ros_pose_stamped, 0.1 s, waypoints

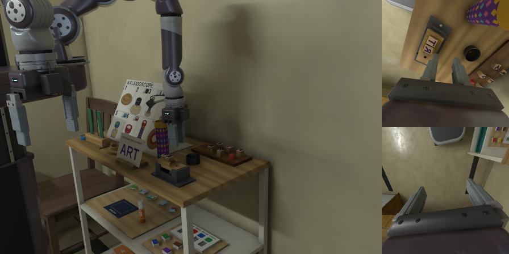R 344 -65 290, 0 0 -100, 0 100 0, 94. L 270 426 114, 0 0 -100, -12 99 0, 35. Base. Camera 938 -407 459, -57 78 -27, 81 58 -5
right_pose: {position: {x: 0.3436, y: -0.0649, z: 0.2898}, orientation: {x: 0.000, y: -1.000, z: 0.001, w: 0.001}}
right_gripper: {position: 0.0940}
left_pose: {position: {x: 0.2697, y: 0.4263, z: 0.1140}, orientation: {x: -0.060, y: 0.998, z: 0.002, w: 0.001}}
left_gripper: {position: 0.0348}
base: {forward: 0.0000, left: 0.0000, turn_left: 0.000}

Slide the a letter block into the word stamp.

right_pose: {position: {x: 0.3438, y: -0.0648, z: 0.2897}, orientation: {x: 0.000, y: -1.000, z: 0.000, w: 0.001}}
left_pose: {position: {x: 0.2714, y: 0.4796, z: 0.1175}, orientation: {x: -0.258, y: 0.966, z: 0.001, w: 0.001}}
left_gripper: {position: 0.0393}
base: {forward: 0.0001, left: -0.0002, turn_left: -0.001}
